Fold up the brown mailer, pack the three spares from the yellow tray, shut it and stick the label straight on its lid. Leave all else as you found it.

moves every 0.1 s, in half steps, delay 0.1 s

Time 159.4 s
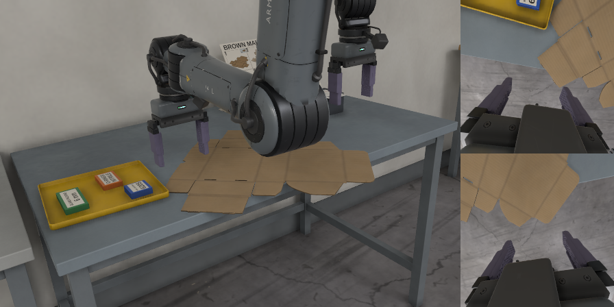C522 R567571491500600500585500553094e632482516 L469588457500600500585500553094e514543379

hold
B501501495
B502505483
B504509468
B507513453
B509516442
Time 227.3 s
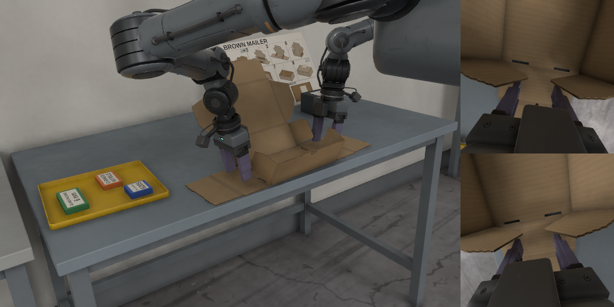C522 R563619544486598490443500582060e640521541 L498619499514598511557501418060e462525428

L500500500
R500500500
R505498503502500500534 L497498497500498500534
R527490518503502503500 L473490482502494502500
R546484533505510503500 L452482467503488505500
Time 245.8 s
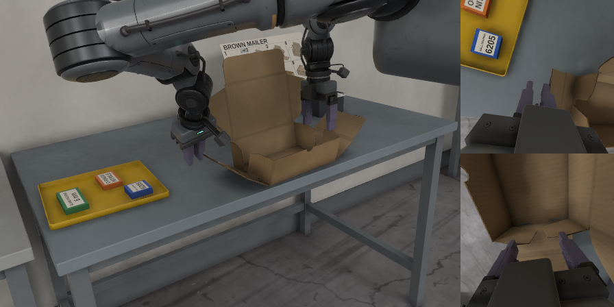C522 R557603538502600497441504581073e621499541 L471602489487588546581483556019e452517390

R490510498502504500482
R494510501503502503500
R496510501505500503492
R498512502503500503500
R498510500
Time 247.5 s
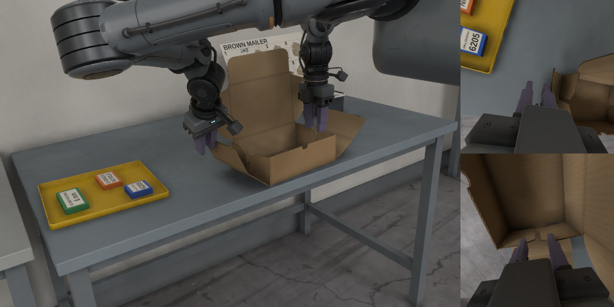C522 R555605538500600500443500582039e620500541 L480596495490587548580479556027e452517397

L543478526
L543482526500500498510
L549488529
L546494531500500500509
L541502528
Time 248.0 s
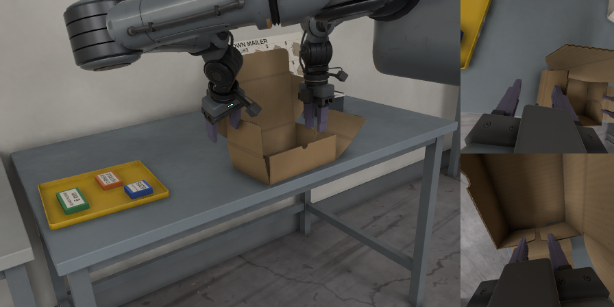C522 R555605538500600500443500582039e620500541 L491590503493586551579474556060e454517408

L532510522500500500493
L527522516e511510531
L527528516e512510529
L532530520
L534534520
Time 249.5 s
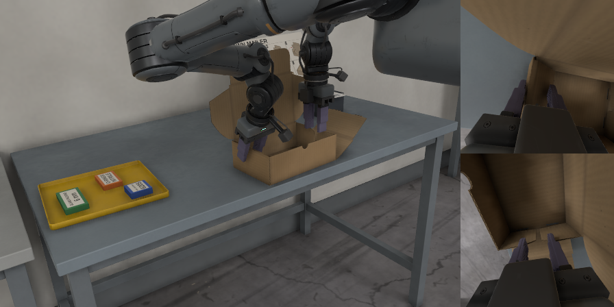C522 R555605538500600500443500582039e620501541 L506612513479589541581493558043e468528436

L492530490488500516500
L490520492492500510460
L490512492495500505460
L490510490497500503490
R503510497 L489512487494500507490
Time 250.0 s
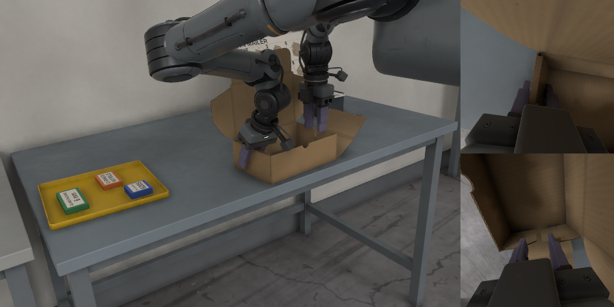C522 R555605539500600500443500582040e620501541 L504617512470589535582505557024e472530441

L491512488494498507493
L490510490498498502491
L495502495503500497476
L495500495505500495500
L495500495503500495500
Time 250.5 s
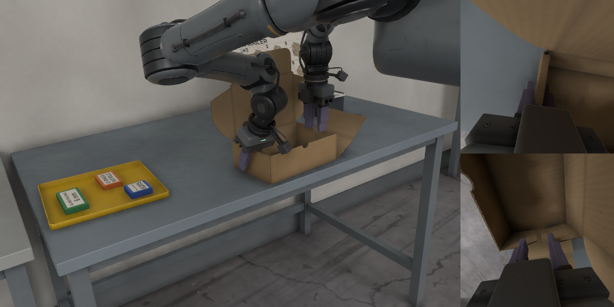C522 R555605539500600500443500582039e620501541 L503618511472589535582503557014e470531438

L497500497502500498500
hold
hold
hold
hold
L497504497499500504509
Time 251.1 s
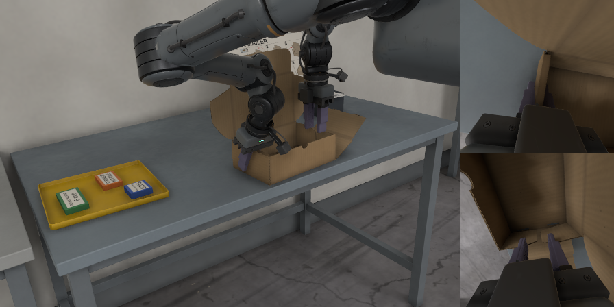C522 R555605538500600500443500582039e620501541 L503618511474589537582500558013e469531436

L495510497497500505500
L495518497494500509500
L493524494493500511500
L495528495496500507509
L495532495
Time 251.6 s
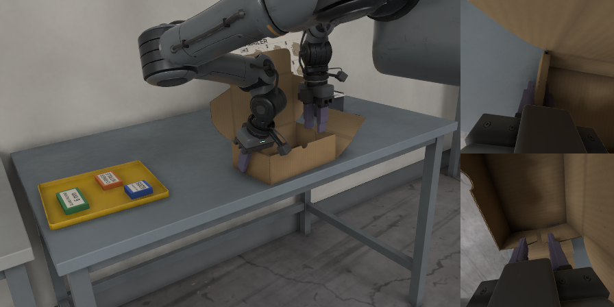C522 R555605538500600500443500582039e620501541 L502619511471589535582504557016e471531438

L495532495
L495534497
L495534497e507506506
Le507506506
hold
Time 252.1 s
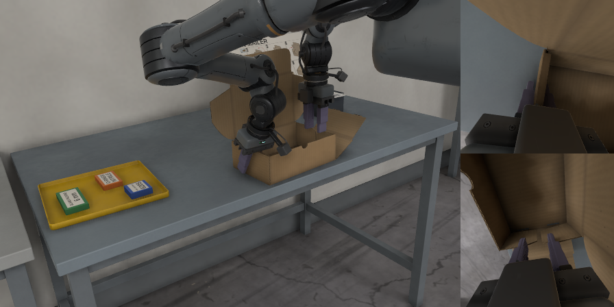C522 R555605538500600500443500582039e620501541 L502620510472590533582505557016e471531439

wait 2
L492530498
L494522499
L496512499505500503500
L496506501508500500500
L498500502509500496500
L498500502509500498500
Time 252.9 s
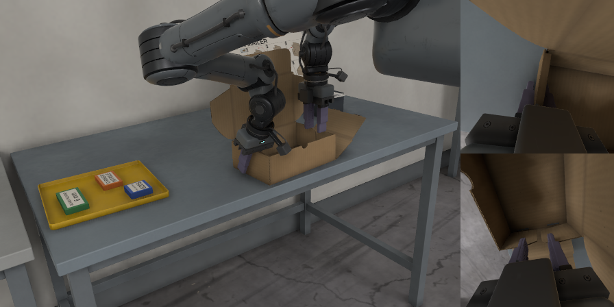C522 R555605538500600500443500582039e620501541 L503620510473590534582503557015e470531438

hold
hold
R504480501500502500479
R509454504500510502500
R522452521499532512500
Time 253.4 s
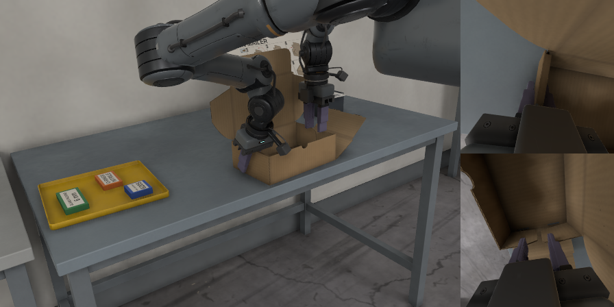C522 R555603538500600500444500583040e621500541 L502619511474589536582500558015e469531437

R537470537498556520500e600492512
R546482543495568523500
R545486545494570525500
R547490546496570526500
R547488547496570526500
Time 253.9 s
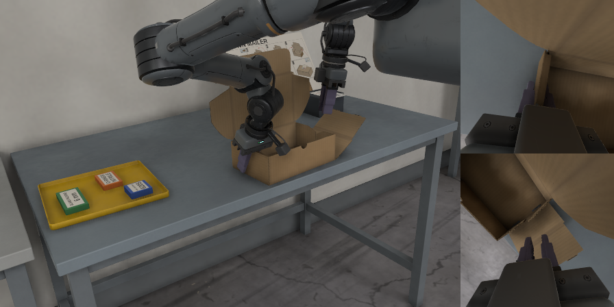C522 R565594548482598501491497600018e646499543 L502619511474589537582500558014e469530436

R547490546494570525500e595512478
R549488548495570523500
R549488548497570524500
R549494548497568524500
R544516543495560521500
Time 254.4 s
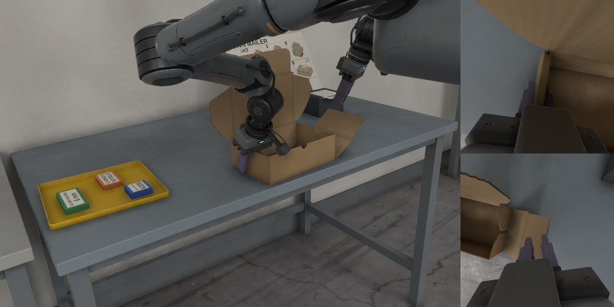C522 R578591562464592516556507582018e672503537 L502619511474589536582500558014e469530436

R534542532496550518500
R517562516500530510500
R502566502e493518505
R498542498
R498512498
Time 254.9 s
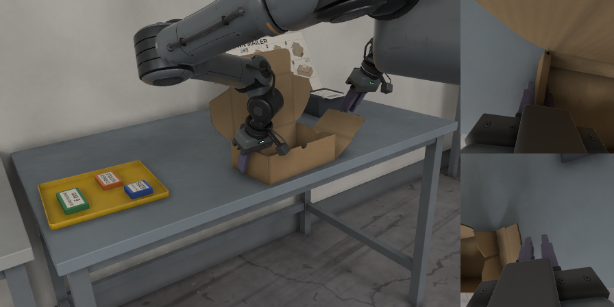C522 R585602569461588528581518556018e678509534 L502619511474589536582500558014e469530436

hold
hold
R485508493
R471514485
R468498480
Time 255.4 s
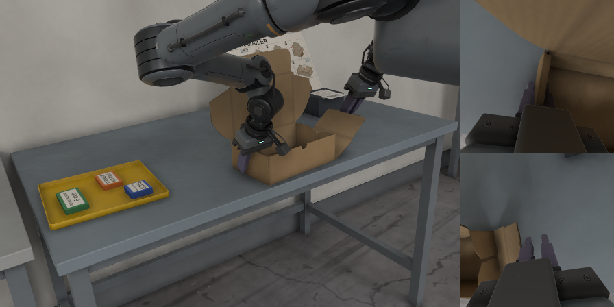C522 R582605568461588528581518556018e677510534 L502619511474589537582500558014e469530436

R468474478500500500512
R456456468497500503500
R447446461494498509522
R453456465492498508500
R458470470494500507516
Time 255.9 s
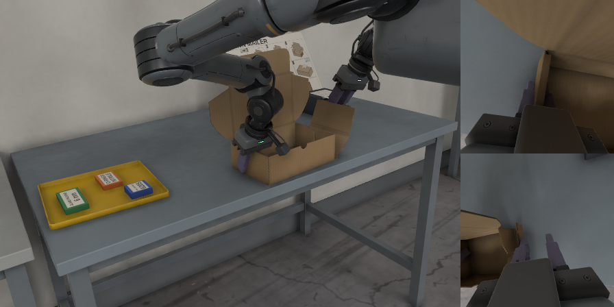C522 R571595560457587526580523556039e672509537 L502619511474589536582500558015e469530436

R460478470497500505500e473490510
R460482470500500502510
R456488469
R456494468500500500509
R461502473
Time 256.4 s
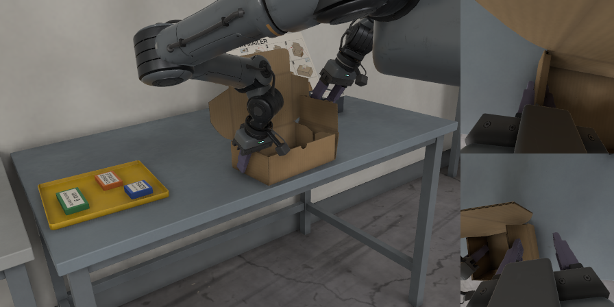C522 R560590552455586524579526555066e664507540 L502619511474589537582500558015e469530436

R468512478500500500493
R473520482
R475528482
R472532479e464512506
R470534477
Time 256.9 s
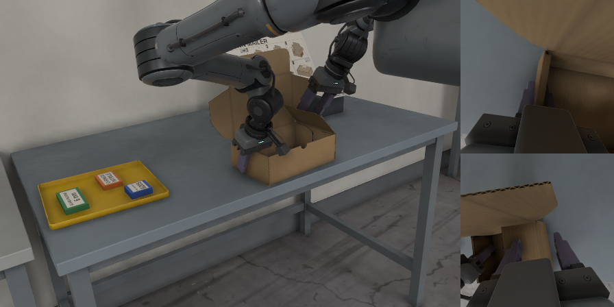C522 R551594546454586524579526555061e654511542 L502619511474589536582500558015e469530436

R474536480
R483538486500498498493
R492538492501498496500
R499538496504500493492
R502536498507500489500
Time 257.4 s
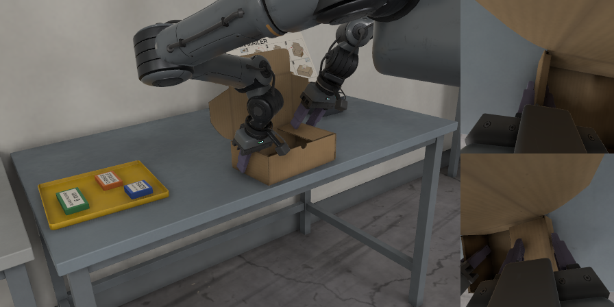C522 R546604543457586525580524556048e645515542 L502619511474589536582500558015e469531436

R499540496507500485500
R500538498512500482500e447510498
R506536499513500478495e439506497
R510534502513500478500e438508492
R509534504515500479500
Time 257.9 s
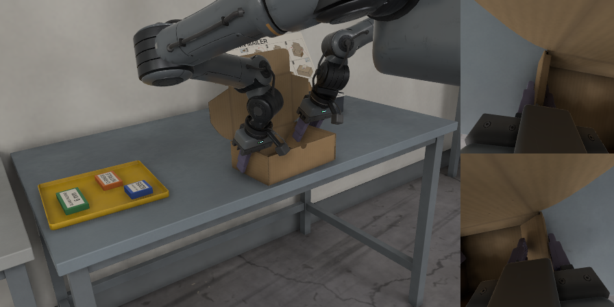C522 R547613543471589535582504557042e633518542 L502619511474589536582500558015e469530436

R511530505512500484500
R511520505507500489460
R511512507503500495490
R509508504501500496490
R511510505504502493490
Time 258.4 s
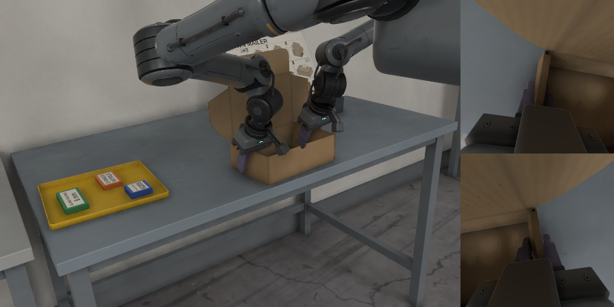C522 R549617545476589540581496558019e627520540 L502619510474590536582500558015e469530436

R506510501504502491493
R506508501501502496491
R503500503497502503468 L504504499
R504500501496502507500
R502500500497500505500
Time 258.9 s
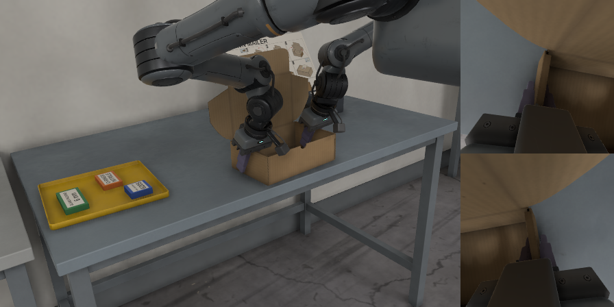C522 R550618545476589538582498558013e629520541 L502619511474589537582500558015e469530436

R502500502500500502500
hold
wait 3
R504506501502500498509
R503512503505500495500
R505518503506500491500
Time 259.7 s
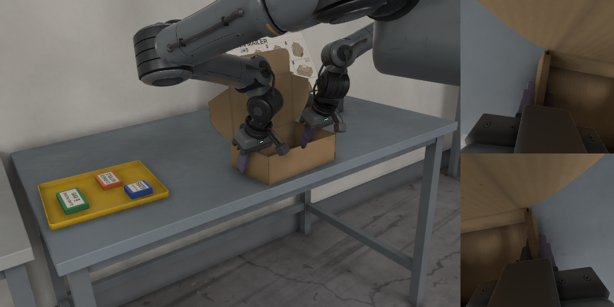C522 R550618545474589537582499558013e632521541 L502619511474589537582500558015e469530436

R505524503506502491500
R506528501506502493509e478508497
R506532501
R506532501
R506534501504500499509
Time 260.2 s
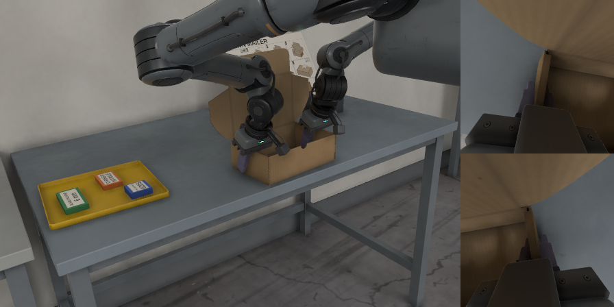C522 R550620546478589539582495558016e628521540 L502619511474589537582500558015e469530436

R506534501504500499500
hold
R503532503
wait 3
R503528503
R503520503506500501500
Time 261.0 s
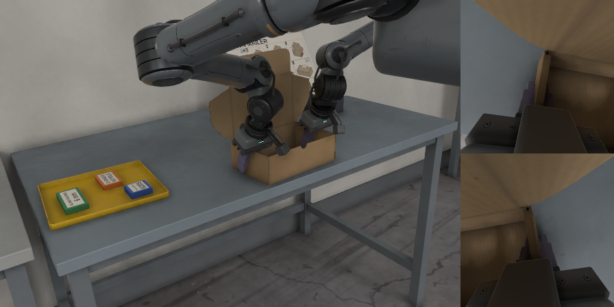C522 R550620545479590538582495558016e628521540 L502619511474589537582500558015e469530436

R502512502505500505500
R500504502502500509500
R500500500500500510500
R500500500500500508500
R502502500499500504509
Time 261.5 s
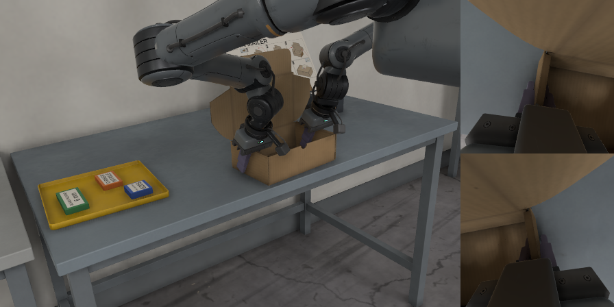C522 R550619546475589537582499557015e630521541 L502619511474589537582500558015e469531436

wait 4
R502504498502500500509
hold
R502504498
hold
hold
R502504498500500500526 L502504498502500500526
hold
hold
hold
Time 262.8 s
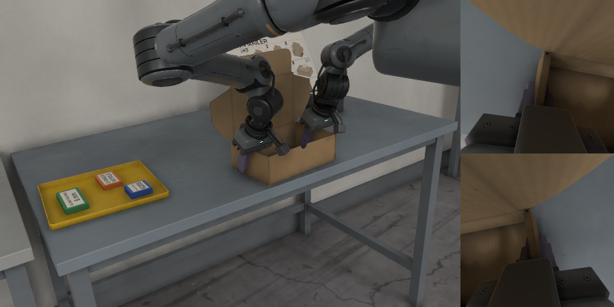C522 R550619546475589537582500557014e631521541 L502619511474589537582500558015e469530436

hold
hold
hold
hold
R502488498 L502486498
R502458498e507476506 L502456498
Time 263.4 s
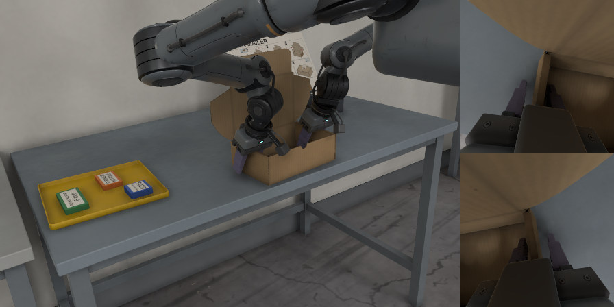C522 R550619546475589537582500557040e631521541 L502619510474589537582500558041e469531436

R500432500e510458510 L500428502
R497418503e508456508 L495414503
R507414504493498505460e537454508 L477420495498500500540
R526416504479494512500e583456504 L447440480496502499540
R544422506465492519500e624464495 L421462470495502497540
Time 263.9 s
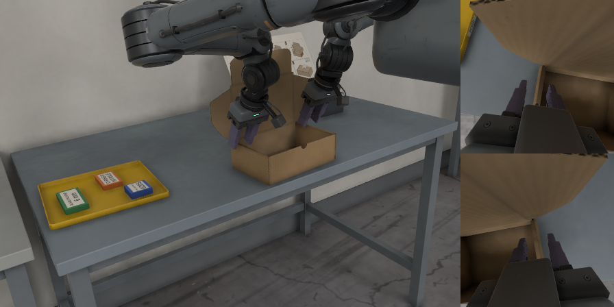C522 R552599546471590533581505558040e636511543 L499600509474589537582500557041e466522436

R556428508455490525500 L404482462493502496540
R561432510451486528500 L394490462495502497540
R563430510448486529500 L392494461495502495530
R565428513446486529500 L392492461493502494500e474476424
R565426513446486529500 L392492461495502497500
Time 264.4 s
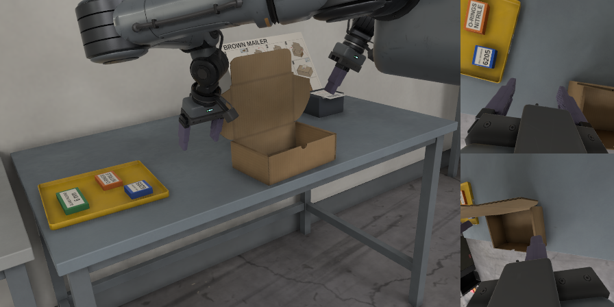C522 R568578548449586489569548554000e671505537 L471595498479592532583500556081e455516414

R560430514453488526500 L391492463495502497500
R551442510460490522500 L394494460493502496500
R533460508472492516500 L394492462495502497500
R516484504 L392490461495502497500
R502498500496500501500 L392492461493502496500e497482477
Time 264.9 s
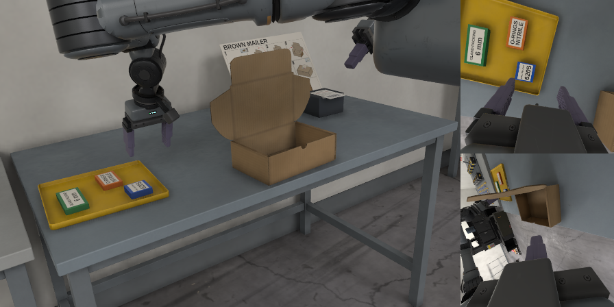C522 R581563551437565457553576538000e682504532 L441593487483595527584500554083e451511398

R498502500498500500500 L394492462493500496500
L405492466495500497500
L425494471496502499500
L451496481
L479498491498500500500
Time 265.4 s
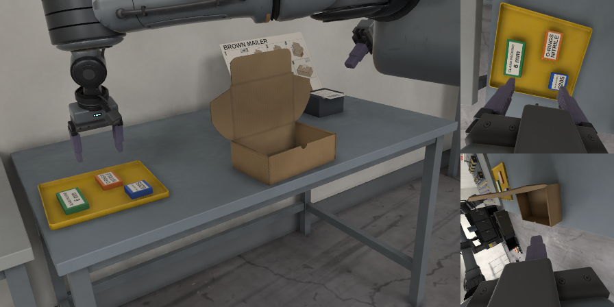C522 R581563551437564456552577537000e682504532 L416591477486596523585500552083e451508395

L496500499
hold
hold
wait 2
L502502502
hold
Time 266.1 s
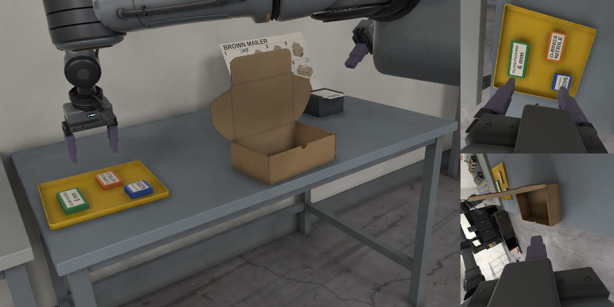C522 R581563551437564456553577537000e682504532 L415591477487597522585500552083e451508395

hold
hold
L480518498
L458538497
L444552495
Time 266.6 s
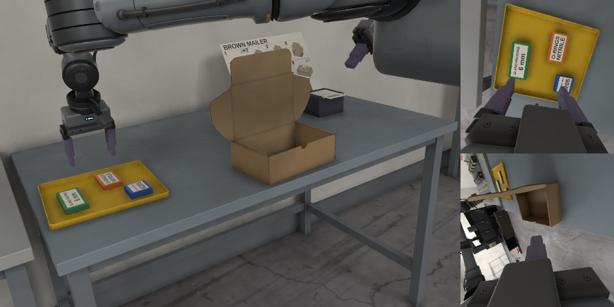C522 R581563551437564456553577537000e682504532 L412594477487597522585500552083e451509396

L438558492
L444550493
L456538494
L476520499
hold
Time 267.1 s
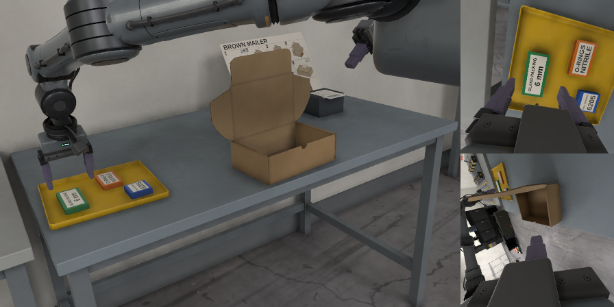C522 R581563551437564456553577537000e682504532 L398606475487597522585500552083e453515407

hold
hold
L497520505
L494542509
R502500500 L497548512
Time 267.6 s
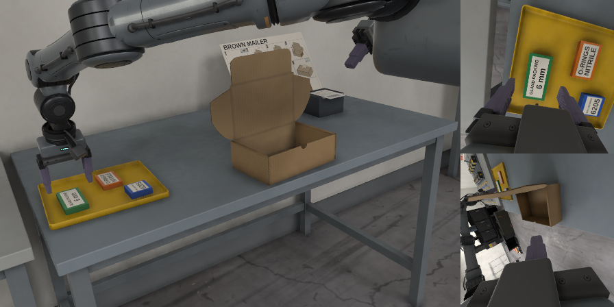C522 R581563551437564456553577537000e682504532 L397610476487597522585500552083e454517409

L495546511500500500497
L494542509
L494534509
L497520505
L500506502500500502497
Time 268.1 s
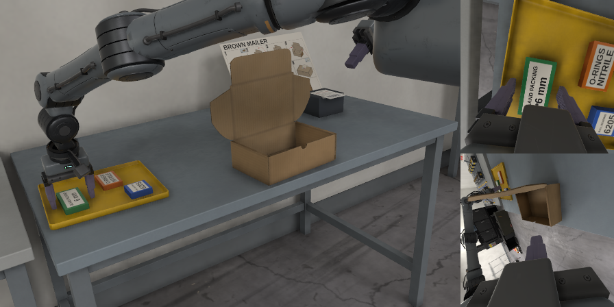C522 R581563551437564456553577537000e682504532 L396621479487597522585500552080e459524420

hold
L498500500502500500497
L500500500
L500500500500500500497
hold
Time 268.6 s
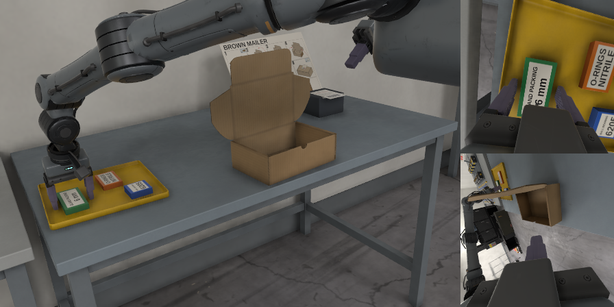C522 R581563551437564456553577537000e682504532 L396621479486596522585500552071e459524420

L500500500500500500497
hold
L500500500500500500497
L500500500
L500500500500500500497
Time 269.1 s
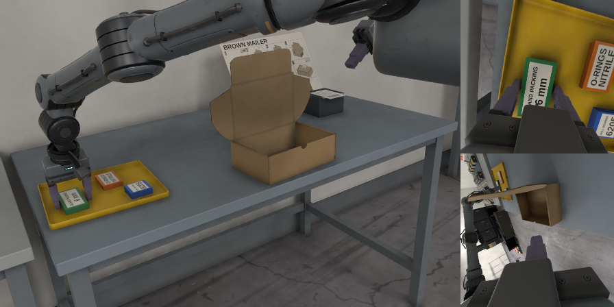C522 R581563551437564456553577537000e682504532 L396621479486597522585500552065e459525420

hold
L500500500500500500497
hold
L500500500500500500497
hold
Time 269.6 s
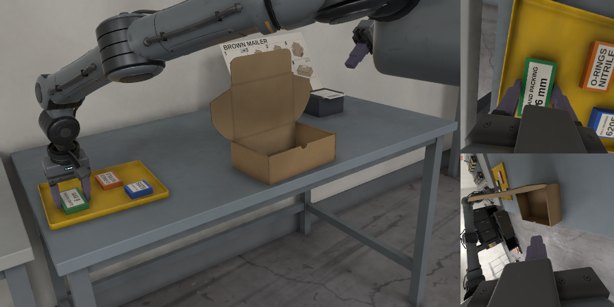C522 R581563551437564456553577537000e682504532 L396621479486597522585500552056e459525420

L500500500500500500497
hold
hold
L500500500500500500497
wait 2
L500466500
L504430501e474452459
L520412501500508500500e471442438
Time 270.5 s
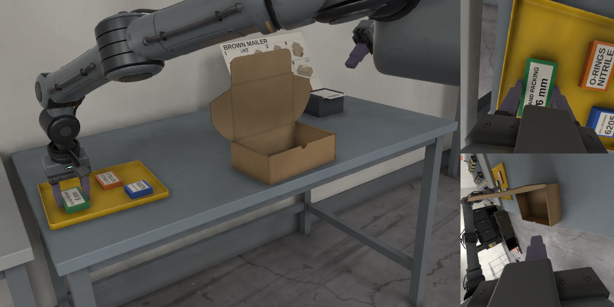C522 R581563551437564456553577537000e682504532 L396618479486597522585500552054e458523418

L551418501500516500500e471450430
L589446504500528500500
L621474507500538500500
L636490508500542500500
L638492509500544500500
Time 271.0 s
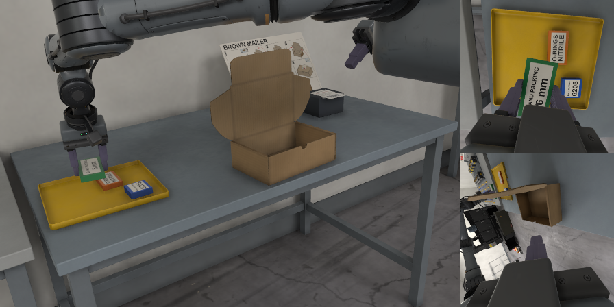C522 R581563551437564456553577537000e682504532 L414601480490596524594501534054e452512399

L638492509500544500500e497490475
Re500494500 L636492508500544500500
L636490508500544500500
L637492512500544500500
L635496518500544500500
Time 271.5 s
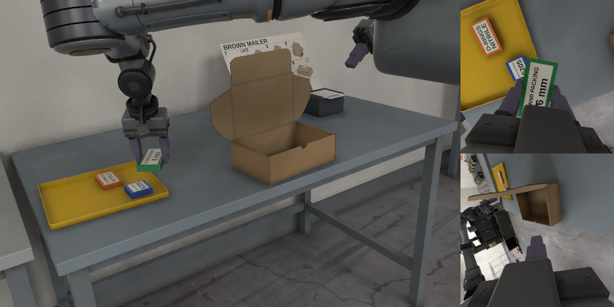C522 R581563551437564456553577537000e682503532 L452598482499596527600503493054e451509393

L629494527500544500500
L623494538500542500500
L618496549500540500500
L612498558500538500500
L608498565500536500500e530500603
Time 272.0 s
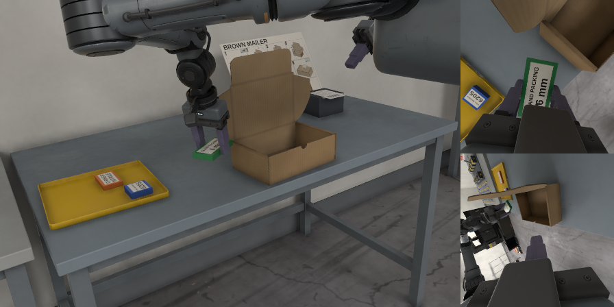C522 R581563551437564456553577537000e682503532 L487597491509596525589503454054e453512408

L606498567500536500500
L602500566500536500500
L600506566502536500500
L593516560502534500500
L566544542500522500500
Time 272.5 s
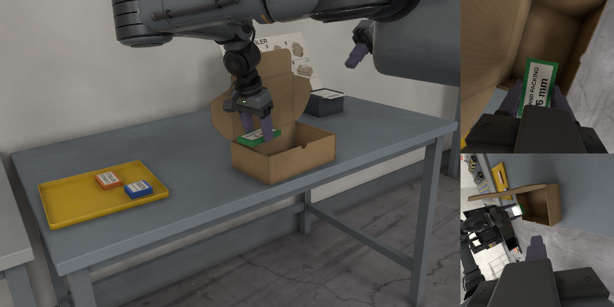C522 R581563551437564456553577537000e682503532 L516597510517596520567504426054e464514437

L534572520500512500500e535532535
L511582505
L500578500
L498562500
L498542500
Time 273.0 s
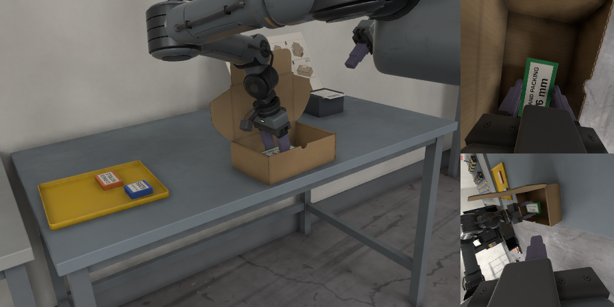C522 R581563551437564456553577537000e682503532 L526615516519596518558504418054e474523446

L498520500
hold
hold
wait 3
L498498502
hold
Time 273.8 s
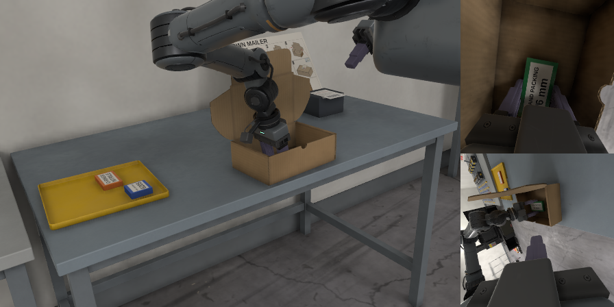C522 R581563551437564456553577537000e682503532 L526621516519596518558504419054e475526446

hold
hold
L500500498500500500516
hold
L500500500
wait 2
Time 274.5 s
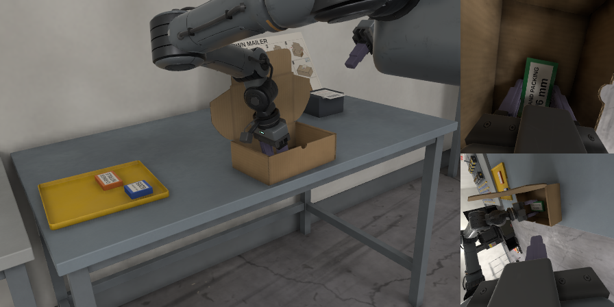C522 R581563551437564456553577537000e682503532 L525621516519596518558504419054e475526446

hold
hold
hold
L500466500
L500430500
L496412499e482450498
